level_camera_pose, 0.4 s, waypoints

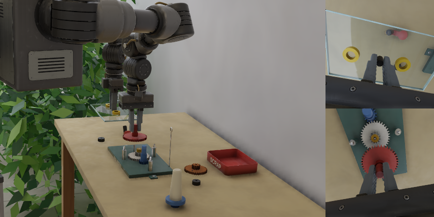R -69 523 1663, 0 100 0, -93 0 -36, 15. L -167 518 1899, 0 100 0, 34 0 -94, 13. Base. Camera 627, 1 26 97, 100 -5 0
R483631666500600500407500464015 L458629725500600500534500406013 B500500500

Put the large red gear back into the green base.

R483635666500600500408500461000 L458629725500600500534500406000
